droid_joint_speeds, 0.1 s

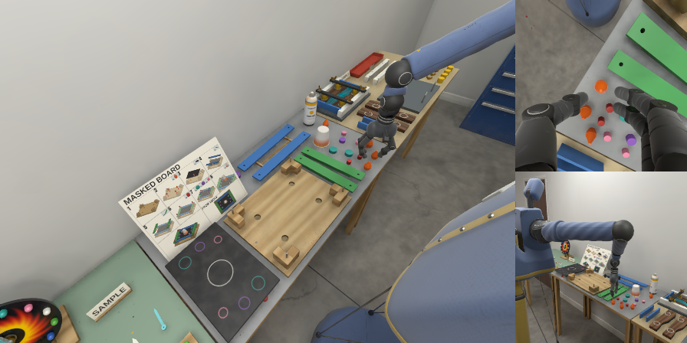R joints 110 64 -137 125 -62 -9 104, 540 -431 987, -1 -1 -100, 76 65 -1, 43, tips 0 -34 176, 15 32 178, -15 32 178. Torso joints 889. Base. Camera 194 416 1773, 56 -37 -74, -61 -79 -7

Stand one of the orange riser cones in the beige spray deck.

[-0.19, 0.04, 0.13, -0.08, 0.00, -0.06, -0.09, 0.72, 0.000, 0.000, 0.000, 0.000, 0.000, 0.000, 0.000, 0.000, 0.000, 0.008, 0.000, 0.000, 0.00]
